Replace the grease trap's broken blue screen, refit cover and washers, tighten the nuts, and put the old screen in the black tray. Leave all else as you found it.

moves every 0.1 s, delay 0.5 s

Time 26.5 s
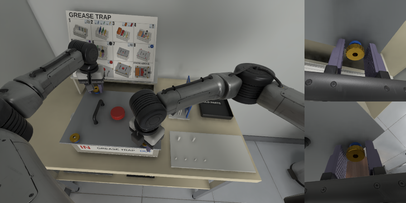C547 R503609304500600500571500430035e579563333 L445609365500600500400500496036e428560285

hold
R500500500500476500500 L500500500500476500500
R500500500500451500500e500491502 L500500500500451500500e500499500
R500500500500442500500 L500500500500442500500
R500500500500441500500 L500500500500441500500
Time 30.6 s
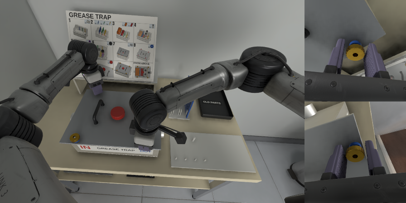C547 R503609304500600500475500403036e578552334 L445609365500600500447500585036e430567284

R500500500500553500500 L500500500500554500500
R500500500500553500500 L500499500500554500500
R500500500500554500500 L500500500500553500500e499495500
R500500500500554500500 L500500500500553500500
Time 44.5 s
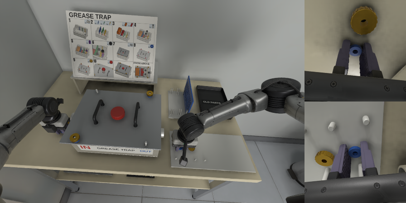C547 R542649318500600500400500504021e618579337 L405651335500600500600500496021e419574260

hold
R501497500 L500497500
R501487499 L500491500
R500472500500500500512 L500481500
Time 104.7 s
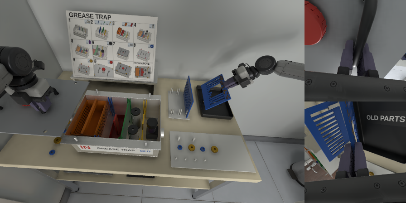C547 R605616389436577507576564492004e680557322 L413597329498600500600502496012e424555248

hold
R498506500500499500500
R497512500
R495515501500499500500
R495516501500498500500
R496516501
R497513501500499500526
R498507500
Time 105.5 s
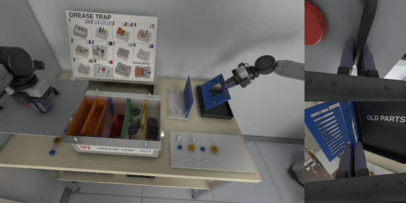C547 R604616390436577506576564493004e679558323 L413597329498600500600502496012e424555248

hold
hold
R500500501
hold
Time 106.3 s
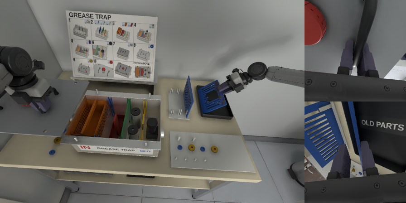C547 R602625390436577505577564495027e676562325 L413597329498600500600502496012e424555248

R514523499
R512525499
R511524500
R512516500
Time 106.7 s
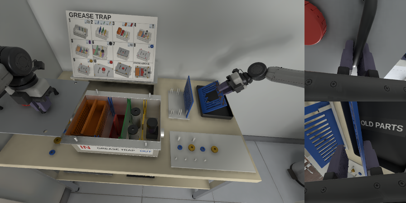C547 R603626390436577505577564495030e676562325 L413597329498600500600502496012e424555248

R513506500
R513495500500500500500
R511490500
R506492500
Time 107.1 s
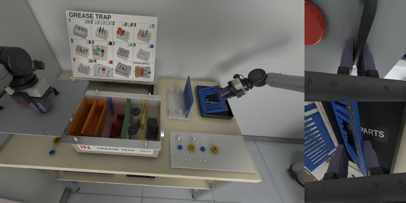C547 R609635389436577505577564495030e677565324 L413597329498600500600502496012e424555248

hold
hold
hold
R500492501500500497500
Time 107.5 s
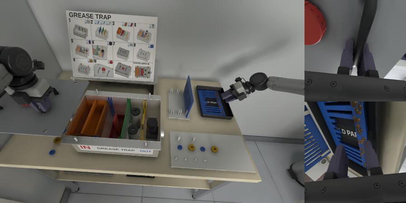C547 R614639389436577505576564495030e677565323 L413597329498600500600502496012e424555248

R501481501500500493500
R502465500499500488500
R501453500499500483500
R493447500499500479500
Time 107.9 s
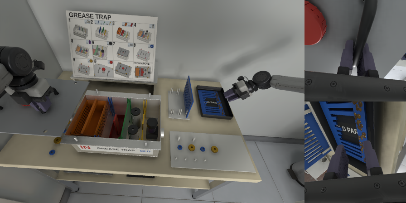C547 R616637389436577504576564495030e678564322 L413597329498600500600502496012e424555248

R481450498499500478500
R463464496499499481500e478504523
R448478495499499485500
R439489494499500488500
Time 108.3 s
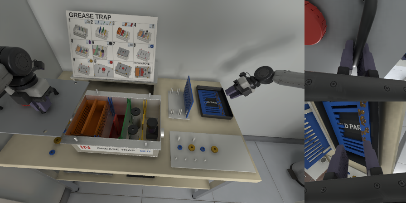C547 R616629389444583504582556494030e680559322 L413597329498600500600502496012e424555248

R437495493499500490500
R437498493500499491500
R438498494500499491500
R441498494499500491500e444505526
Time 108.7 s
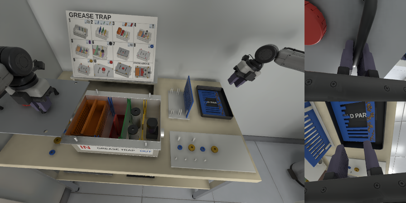C547 R609609388471596502595529494030e676556326 L413597329498600500600502496012e424555248

R447498494499500492500
R461498496500499494500
R476499497
R490500499500500499500
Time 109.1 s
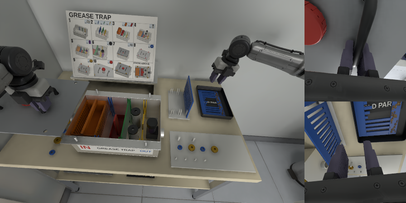C547 R583606386487599501599513494030e657563341 L413597329498600500600502496012e424555248

R497500500
hold
hold
R500507500
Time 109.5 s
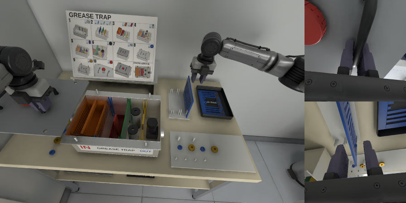C547 R561605384499600500600501494030e636565350 L412597329498600500600502496012e424555248

R500515500
R500523500
R499526501
R499522500
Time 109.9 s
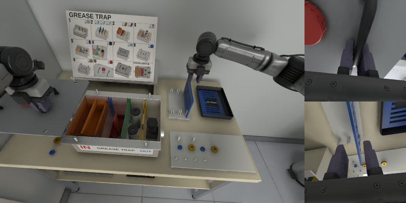C547 R558605384500600500600500494030e633565351 L413597329498600500600502496012e424555248

R499514500
R500507501
hold
hold
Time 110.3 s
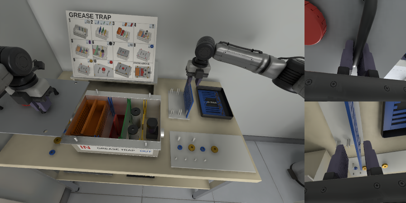C547 R558610384500600500600500494030e633567351 L413597329498600500600502496012e424555248

hold
R499499500500500500470
hold
hold
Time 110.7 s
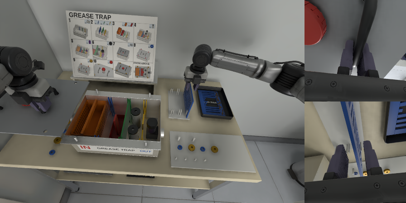C547 R558617384500600500600500494030e632571350 L413597329498600500600502496012e424555248

hold
hold
hold
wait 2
R500495501
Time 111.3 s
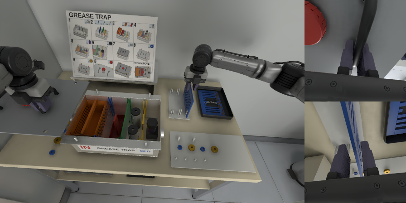C547 R558617384500600500600500494019e632570350 L413597329498600500600502496012e424555248

R500486501
R500476501
R499469500
R499461500e499482504
R499452501e500478504
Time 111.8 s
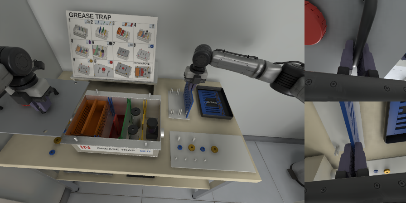C547 R558617384500600500600500494004e632570350 L413597329498600500600502496012e424555248

R499445501e497476505
R499441501e494474505
R492444496e491468505
R479454490e483463506
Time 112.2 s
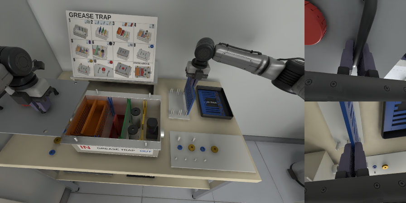C547 R558608384500600500600500494004e633567351 L413597329498600500600502496012e424555248

R465469483e473470506 Le499499499
R453485476e463484505
R446497472500499500500
R444500471
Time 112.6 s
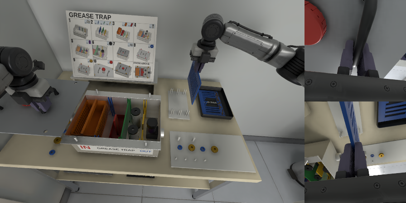C547 R558586384500600500600500494004e632557353 L413597329498600500600502496012e424556248

R444499471e453489499
R445500471e453484496
R445500472
R444500472
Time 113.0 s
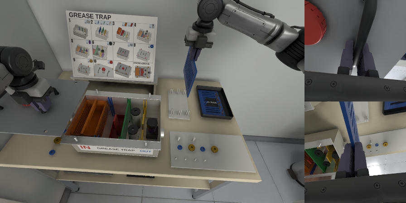C547 R545572377500600500600500494004e621545355 L413597329498600501600502496012e424556248

R444500471
R445499471
R445499472e446494478
R445499472e447494474
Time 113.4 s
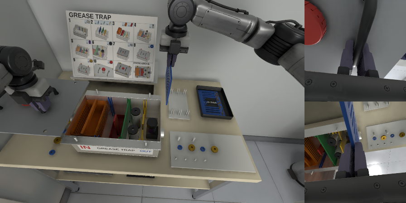C547 R521572365500600500600500495004e600541356 L413597329498600501600502496012e424555248

R445500471e446494469
R445500471500499501500
R449504474
R456510478
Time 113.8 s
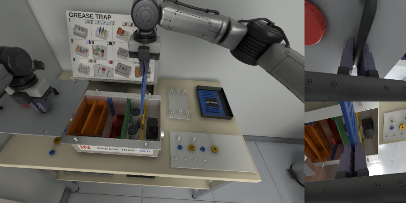C547 R496572353500600500600500495004e576540350 L413597329498600500600502496012e424555248

R469516485
R486518494
R498514501
R501507502
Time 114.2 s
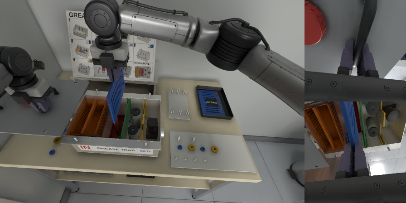C547 R472572341500600500600500495004e553538337 L413597329498600500600502496012e424555248

hold
hold
hold
hold
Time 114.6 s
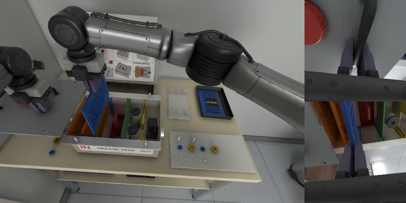C547 R459578334500600500600500496004e540541326 L412597328498600500600502496012e424555248

R500501500
R499502500
R499504500
R499505500
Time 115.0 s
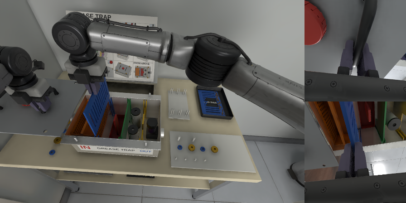C547 R459580335500600500600500496004e540542326 L413597329498600500600502496012e424555248

R500505500
R500504501
hold
hold
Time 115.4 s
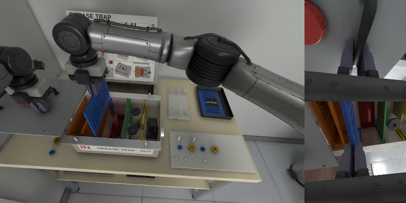C547 R459581335500600500600500496004e540543326 L413597329498600500600502496012e424555248

hold
R499510500
R499522500
R500535500e502516502
